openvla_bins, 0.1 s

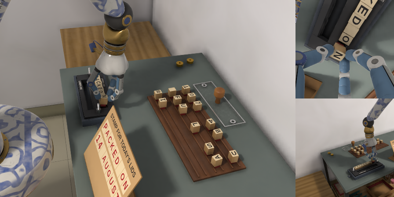R -116 -11 1053, -17 80 57, 95 -2 30, 16, tips 0 -29 147, 7 5 147, -9 5 147. Base. Camera 1499, 3 -80 -61

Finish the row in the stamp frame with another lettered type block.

128 129 129 129 128 126 2 128 128 128 128 128 128 128 128 128 128 128 128
